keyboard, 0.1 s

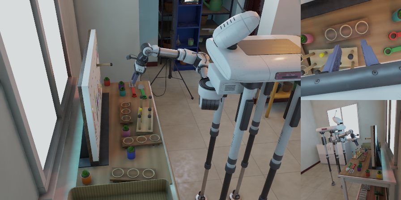R -105 862 1535, -38 92 -5, -12 0 99, 43. Base. Camera 1116, 0 55 83, 100 0 0

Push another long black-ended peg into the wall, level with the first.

> d9 f12 s3 l4
